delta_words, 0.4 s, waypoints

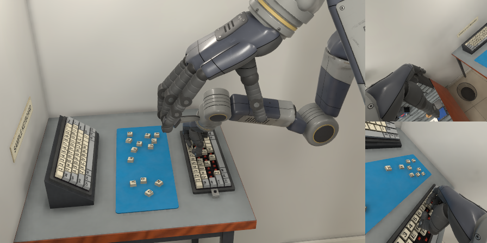R 28 710 1001, 0 100 0, -36 0 93, 11, tips 18 28 107, 17 65 108, 6 44 74, -10 41 66, -22 39 59. L 41 275 469, 0 100 0, 100 0 1, 96, tips 15 12 123, 21 -106 124, 4 -106 125, -13 -107 122, -28 -104 102. Base. Camera 750, 0 52 85, 100 0 0

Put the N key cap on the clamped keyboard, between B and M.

R left 77 down 6 near 86 ccw 25 open 1t500500500i500500500m500500499l500500500 L left 1 tipaway 0 B500500500
